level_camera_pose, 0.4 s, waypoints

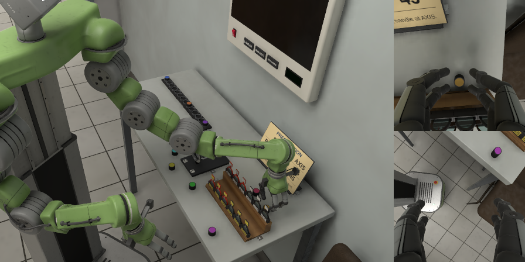R -117 995 651, 19 95 25, 92 -9 -39, 126, tips 18 -74 147, 18 74 147, -18 74 147, -18 -74 147. L 301 1049 868, 6 100 3, 35 0 -94, 36, tips 18 26 147, 18 -26 146, -18 -26 147, -18 26 147. Base. Camera 1100, 2 64 77, 100 -3 0
R471749413519595525592491461126t500500500i500500500m500500500r500500500 L575762467506600503535500406036t500500500i500500500m500500500r500500500 B500500500

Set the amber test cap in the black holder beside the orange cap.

R471749413520595525592491461126 L575769467506600503535500406030t500496500i500503499m500504499r500496500
